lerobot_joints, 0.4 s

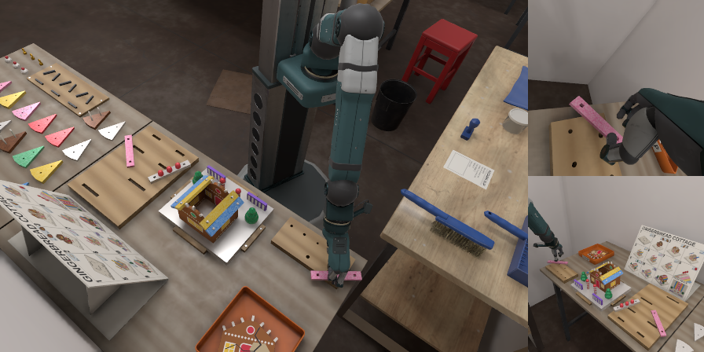R joints 33 48 97 0 -4, 586 -321 53, -5 -2 -100, 87 -49 -3, 19, tips 17 23 106, 17 71 108, 7 43 75. Torso joints 632. Base. Camera 788 -723 941, -49 36 -79, 52 85 7
{"j1.pos": 32.6, "j2.pos": 48.0, "j3.pos": 97.1, "j4.pos": -0.1, "j5.pos": -3.7, "grip.pos": 20, "thumb_x.pos": 16.6, "thumb_y.pos": 23.1, "thumb_z.pos": 106.2, "index_x.pos": 16.8, "index_y.pos": 71.0, "index_z.pos": 107.5, "middle_x.pos": 6.5, "middle_y.pos": 43.3, "middle_z.pos": 74.6, "t1.pos": 631.9, "forward.pos": 0.0, "left.pos": 0.0, "turn_left.pos": 0.0}

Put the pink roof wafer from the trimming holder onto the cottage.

{"j1.pos": 31.3, "j2.pos": 48.8, "j3.pos": 97.3, "j4.pos": -3.1, "j5.pos": -0.1, "grip.pos": 20, "thumb_x.pos": 17.2, "thumb_y.pos": 23.6, "thumb_z.pos": 106.2, "index_x.pos": 16.8, "index_y.pos": 71.8, "index_z.pos": 107.6, "middle_x.pos": 6.6, "middle_y.pos": 43.4, "middle_z.pos": 73.8, "t1.pos": 631.9, "forward.pos": 0.1, "left.pos": 0.0, "turn_left.pos": 0.0}
